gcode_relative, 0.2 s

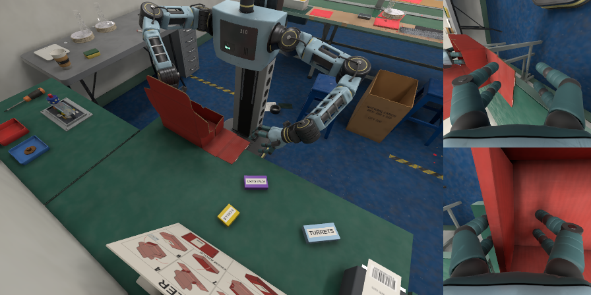R 494 -103 820, 0 -9 -100, 2 100 -9, 56, tips 19 -37 131, 19 36 130, -19 36 130, -19 -37 131. L 417 302 825, 6 -74 -67, -5 66 -75, 58, tips 19 37 131, 19 -37 131, -19 -37 131, -19 37 131. Base. Camera 968 498 1489, -51 -36 -78, -56 83 -1

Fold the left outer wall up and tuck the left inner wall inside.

T1 G91 G1 X0.0 Y0.0 Z0.0 A0.0 B0.0 C0.0 S59.3
T1 M100 (index) 0.0 0.6 1.1
T1 M100 (middle) 0.0 1.4 0.1
T2 G91 G1 X0.5 Y3.8 Z-10.4 A-3.0 B0.1 C0.3 S57.6
